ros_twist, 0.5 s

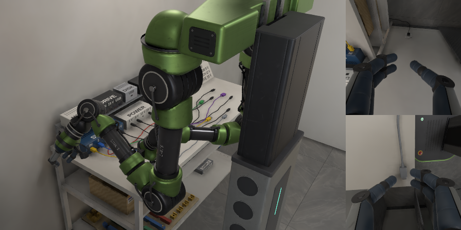R 319 34 833, 0 9 -100, -100 -2 0, 25, tips 0 -22 145, 12 21 146, -12 20 146. L 493 275 971, 43 -1 -90, 1 100 0, 24, tips 0 21 145, 12 -20 147, -12 -20 147. Base. Camera -384 870 1764, 49 -70 -51, -81 -59 3

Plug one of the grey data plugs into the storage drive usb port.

right_twist: {linear: {x: 0.004, y: 0.000, z: -0.044}, angular: {x: -0.03, y: 0.00, z: 0.00}}
right_gripper: {position: 0.025}
right_thumb: {thumb_x: 0.000, thumb_y: 0.000, thumb_z: 0.000}
right_index: {index_x: 0.000, index_y: 0.000, index_z: 0.000}
right_middle: {middle_x: 0.000, middle_y: 0.000, middle_z: 0.000}
left_twist: {linear: {x: 0.000, y: 0.000, z: 0.000}, angular: {x: 0.00, y: 0.00, z: 0.00}}
left_gripper: {position: 0.024}
left_thumb: {thumb_x: 0.000, thumb_y: 0.000, thumb_z: 0.000}
left_index: {index_x: 0.000, index_y: 0.000, index_z: 0.000}
left_middle: {middle_x: 0.000, middle_y: 0.000, middle_z: 0.000}
cmd_vel: {linear: {x: 0.000, y: 0.000}, angular: {z: 0.000}}
